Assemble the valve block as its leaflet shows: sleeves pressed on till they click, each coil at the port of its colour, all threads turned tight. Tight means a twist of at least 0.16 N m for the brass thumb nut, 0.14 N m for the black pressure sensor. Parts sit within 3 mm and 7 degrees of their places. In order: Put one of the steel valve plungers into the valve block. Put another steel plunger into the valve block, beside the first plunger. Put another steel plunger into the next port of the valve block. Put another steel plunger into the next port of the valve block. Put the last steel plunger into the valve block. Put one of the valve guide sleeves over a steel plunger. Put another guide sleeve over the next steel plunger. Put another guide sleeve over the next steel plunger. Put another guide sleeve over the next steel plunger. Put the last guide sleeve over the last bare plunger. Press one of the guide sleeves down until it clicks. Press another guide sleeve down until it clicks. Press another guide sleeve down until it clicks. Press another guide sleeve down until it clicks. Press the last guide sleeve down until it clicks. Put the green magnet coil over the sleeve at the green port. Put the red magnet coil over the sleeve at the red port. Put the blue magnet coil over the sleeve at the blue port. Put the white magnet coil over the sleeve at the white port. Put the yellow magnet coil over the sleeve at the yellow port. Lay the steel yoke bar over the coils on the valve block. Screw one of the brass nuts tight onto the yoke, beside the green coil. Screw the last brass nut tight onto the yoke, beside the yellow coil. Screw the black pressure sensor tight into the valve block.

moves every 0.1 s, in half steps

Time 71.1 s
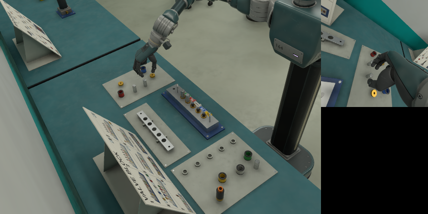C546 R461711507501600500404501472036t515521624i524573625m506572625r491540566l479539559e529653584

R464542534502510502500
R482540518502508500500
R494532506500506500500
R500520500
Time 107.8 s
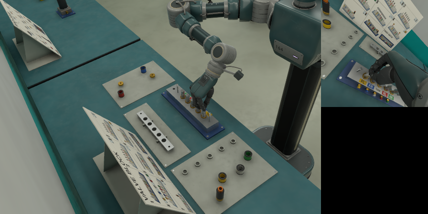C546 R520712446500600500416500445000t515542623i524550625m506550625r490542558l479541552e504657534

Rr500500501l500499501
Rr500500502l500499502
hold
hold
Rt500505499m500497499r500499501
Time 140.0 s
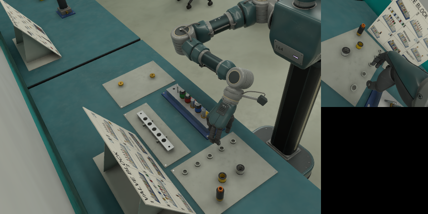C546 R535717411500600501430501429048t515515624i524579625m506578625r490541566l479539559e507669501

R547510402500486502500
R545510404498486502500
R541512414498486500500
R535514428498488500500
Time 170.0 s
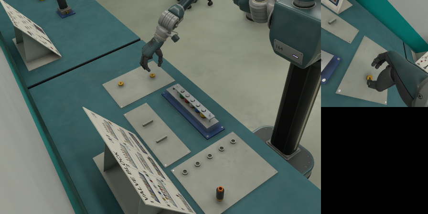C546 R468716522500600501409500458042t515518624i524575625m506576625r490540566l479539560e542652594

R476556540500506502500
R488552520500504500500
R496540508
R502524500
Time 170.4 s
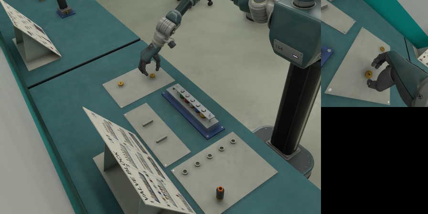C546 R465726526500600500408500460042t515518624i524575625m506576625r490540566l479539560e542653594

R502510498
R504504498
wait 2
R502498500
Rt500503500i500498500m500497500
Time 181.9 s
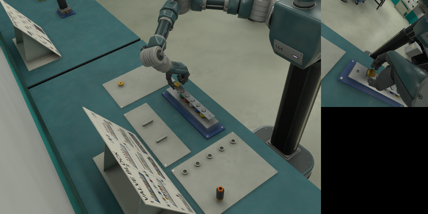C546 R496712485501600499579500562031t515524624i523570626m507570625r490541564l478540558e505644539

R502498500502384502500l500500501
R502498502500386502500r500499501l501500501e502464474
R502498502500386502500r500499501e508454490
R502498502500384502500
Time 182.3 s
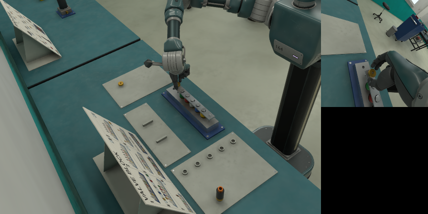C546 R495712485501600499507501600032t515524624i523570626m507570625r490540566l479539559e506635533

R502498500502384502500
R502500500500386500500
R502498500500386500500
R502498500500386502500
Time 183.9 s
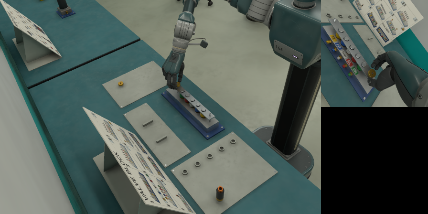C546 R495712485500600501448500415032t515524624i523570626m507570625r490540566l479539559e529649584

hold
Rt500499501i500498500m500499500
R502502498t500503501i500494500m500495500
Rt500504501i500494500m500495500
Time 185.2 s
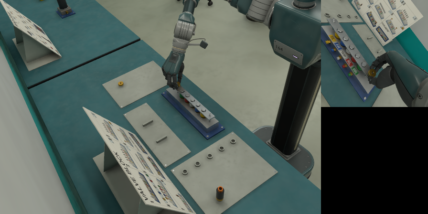C546 R495712485500600500444500417018t515529625i524562626m506561625r490540562l479539556e529650584

R502500500500562500500t501519494r500500497l501501498
R502500500500582500500r500500497l501501498
R502500498500594500500
R502500498500602500500t502518495r500501497l500500498
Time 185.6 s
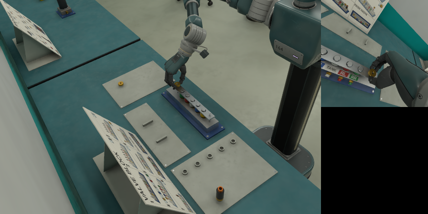C546 R495712485500600500407500463018t514529624i524562626m506561625r491540559l479540554e523647578

R502500498502610500500
R502500500502614500500t503519495l500500498
R504500500502616500500
R504500500502616500500t504519494r499501499l500501499
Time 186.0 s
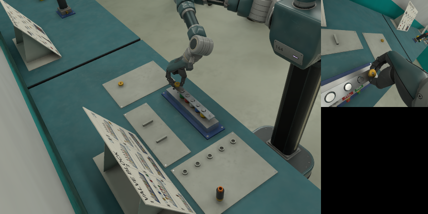C546 R495712485500600500409500543018t513528625i524561626m506561625r491541557l479540552e510644556

R504500498502616498500e469470396
R504500498502616498500e481452408
R504500498500616498500r500501499l500501499e491454424
R504500498500616498500
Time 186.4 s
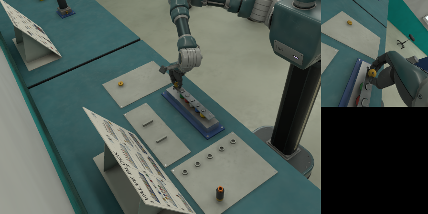C546 R495712485500600500470500595018t513529624i524562626m506562625r490542556l478542551e506637538

R504500498500618498500e492506466
R502500498500618498500t505519494i498490496r500501500
R502500498498616498500
R502498498498616498500
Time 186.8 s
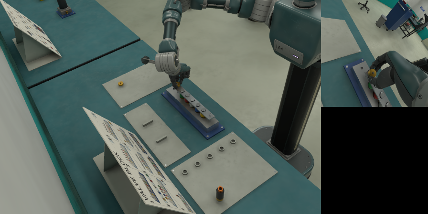C546 R495712485500600500550500586018t514529624i523562625m506562625r490543556l478542551e505639534

R502498498498618498500e504514532
R502498498498618500500
R502498496498618500500
R500498498498618500500
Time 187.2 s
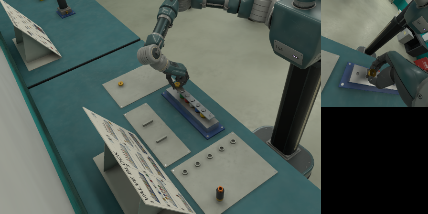C546 R496713485500600501598500521018t515529624i523562626m506562625r490543556l478542551e506642542

R500498498496618500500
R500498498496618500500
R500498498498618500500
R500498498498618500500
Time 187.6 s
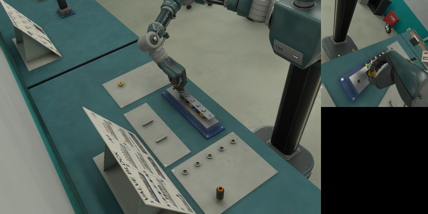C546 R495713485500600501581501442018t515529624i523562626m506562625r490543556l478542551e512645560

R500498500498618502500
R500498500496610502500
R500496498496570500500
R502498498496528500500
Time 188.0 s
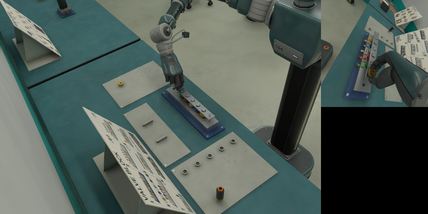C546 R495713485500600501533501405018t515529624i523562626m506562625r490543556l478542551e522647576

Rt505518495i499488497
Rt504516496i499490497m500493497
R502496498t503510498i499493498m500496498
Rt500504499i499498499m500499499
R502496500t499500500i499501500m500501500
Rt500499500i499502500m500501500
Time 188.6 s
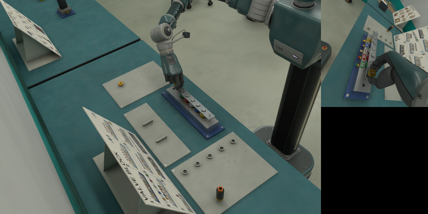C546 R495713485500600500532500405021t515527625i524563626m506563625r490543556l478542551e522648576

R502496500500494500500t500499500i499502500m500502500
R502496500500454500500t500498500i500502500m500502500e476488468
R502498498500412502500t500495500i500506500m500507500r500499501l500499501
R502500496500390502500t500497500r500500503
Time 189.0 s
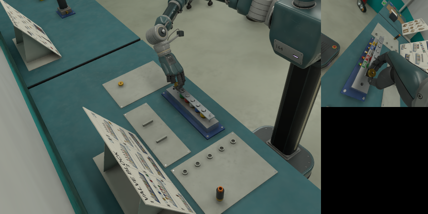C546 R495712485499600500559500419027t515525625i524567626m506566625r490543556l478542551e518646570

R504500498500384500500r500499504l501498505
R504498500500384500500r500498507l500499503e453488402
R506498500502384500500l501499506
R504498500502384500500r500499504
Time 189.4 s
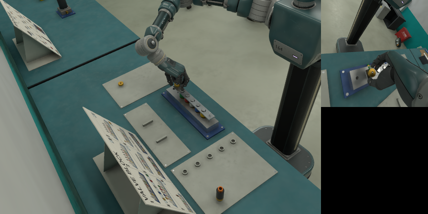C546 R495712485500600499599500490033t515523625i523571626m506571625r490540563l478540556e508644551

R504500500502384500500r500500502l501499504
R504500500502384500500r500500502
R504500500502384502500e490486446
R504500500500386502500e494478454
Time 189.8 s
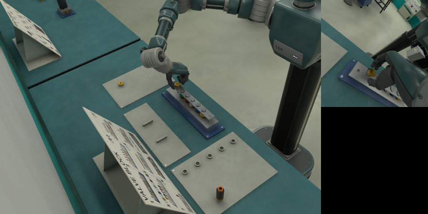C546 R496712485501600499574500567033t515523625i523571626m506571625r490540566l479539560e505642537

R502498500500386502500e500464464
R502500502502384502500
R502498502500384502500e506472498
R502500502500386502500
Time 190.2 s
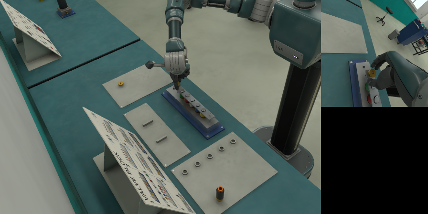C546 R495712485501600500501500600033t515523625i523571626m506571625r490540566l479539560e505636534

R502498500500386502500
R502500498500386500500
R502498500500386500500
R502498500500386502500
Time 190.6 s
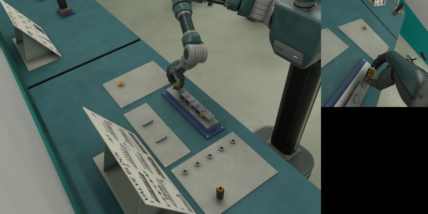C546 R495712485501600500427501568033t515523625i523571626m506571625r490540566l479539560e508633543

R504498500500384502500e531528606
R502500498500384500500e543550624
R500500500498386500500
R500500500498392502500
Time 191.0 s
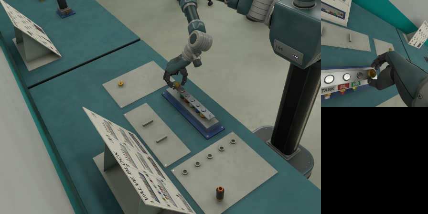C546 R495712485501600501400501491033t515523625i523571626m506571625r490540566l479539560e516641566

R502498500498398502500
R502498498498406500500
R500498500498414500500
R500498500498422500500
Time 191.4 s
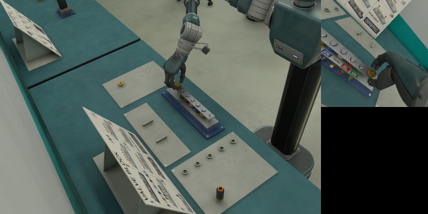C546 R496712485500600502429501430033t515523625i523571626m506571625r490540566l479539560e527648582

R500498500498448500500
R498498498498478500500
R500498498498496498500
hold
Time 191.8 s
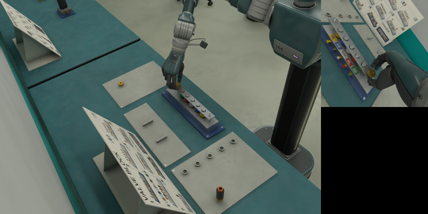C546 R495712485499600501448500415033t515523625i523571626m506571625r490540566l479539560e529649583

hold
R504500500t500503500i500496500m500498500
R504502500t500506500i500493500m500495500
Rt500506500i500493500m500495500
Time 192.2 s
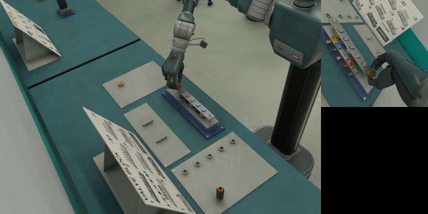C546 R495712485500600500447500415027t515526625i523567626m506569625r490540566l479539560e529649584

Rt500506500i500493500m500495500
Rt500500499i500493500m500495500
Rt500500499i500498499m500495500
Rm500494500
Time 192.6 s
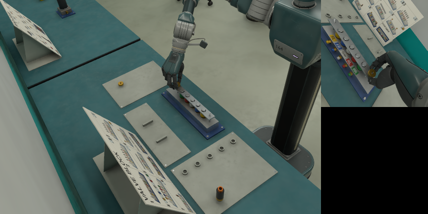C546 R495712485500600500447500415021t515526625i524563627m506562626r490540566l479539560e529649584

Rt500503499i500494498m500499499
Rt501510498i499491498m500497498r500500499l500500499
R504500500500504500500t501515497i498489498m499495497r500500497l500500497
R504500500500532500500
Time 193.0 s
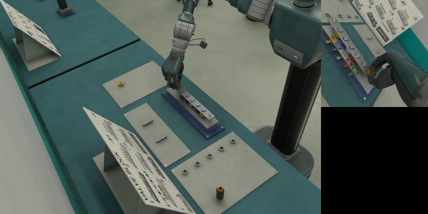C546 R495713485500600500446500416019t515528624i524562626m506561625r490540565l479539558e529649584

R504500500502562500500i498489497m500494498r500500497l501500497
R502500500502582500500t503514496r500500497l501501497e470502470
R502500500500594500500t503516495i498487496m500493497r500500497
R504500500500602502500t504518495m499492497r500500497l500500498
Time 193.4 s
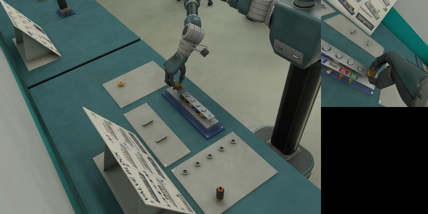C546 R495713485501600500411501455018t514528624i525561627m507561625r490540561l479540555e523649578

R504500500502610502500r500500497l500500498
R504500498502614500500l500500498e433478389
R504500498500616498500r499501498l500501498
R504500500502616498500e455486396
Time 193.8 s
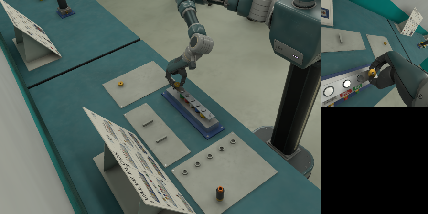C546 R495713485500600499406500533017t513528624i525560626m506560625r490540558l479540552e511645557

R504502498502616498500e467468398
R504502498504616498500i497488496m500494497r500501499l500501499e479450404
R504500498502616498500e491452420
R504500498502616498500
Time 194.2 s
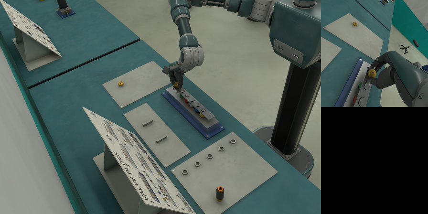C546 R495713485500600500461500592017t513528624i525560626m506561625r490541557l478541551e506637538

R504500498500616498500t506518494r500502499
R502500498500616498500e494518484
R502500496500616498500
R502500496498618500500
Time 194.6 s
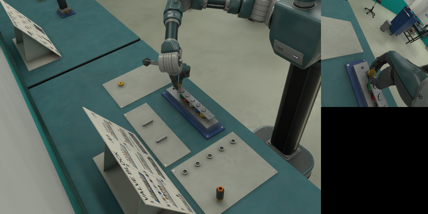C546 R496713485500600501541499591017t514528624i525561627m506561625r490543556l478541551e505640534

R500500498498618500500
R500498498498616500500e506512542
R500498498498616500500
R500498498498618500500
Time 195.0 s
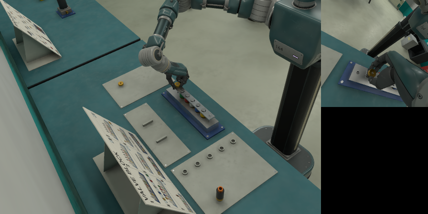C546 R496713485500600501595500531017t514528624i525561627m506561625r490543556l478541551e506643542

R500498498496618500500
R500498500496618500500
R500498500498618500500
R498498500498618500500
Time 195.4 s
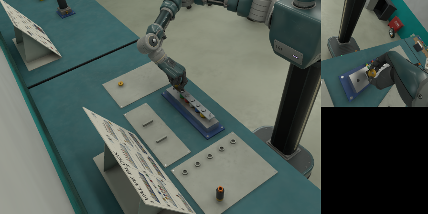C546 R496713485500600501587500450018t514528624i525561627m506561625r490543556l478541551e512645560

R500498500498618502500
R500498500498610502500t505518495i497486495
R500498500496570500500
R502498500496528500500
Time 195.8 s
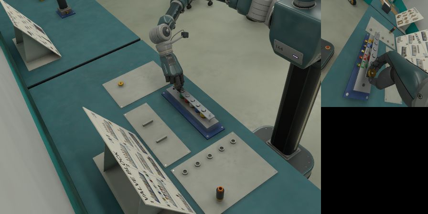C546 R495713485500600500534500406017t514528624i525561627m506561625r490543556l478541551e522648576

hold
hold
R502496500t504514496i497490496m500495498
R502496500500500502500t501505499i499497499m500498499
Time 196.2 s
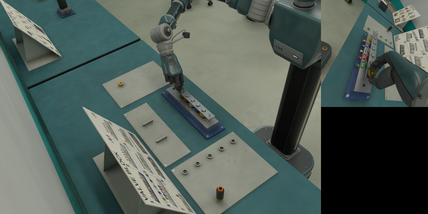C546 R495713484500600500532500405018t514528624i525561626m506561625r490543556l478541551e522648576

Rt500499500i500501500m500501500
R502496500500494502500t500498500m500501500
R502496500500454502500t500498500i500501500m500502500
R502496498500412500500t500498500i500501500m500502500e455486436
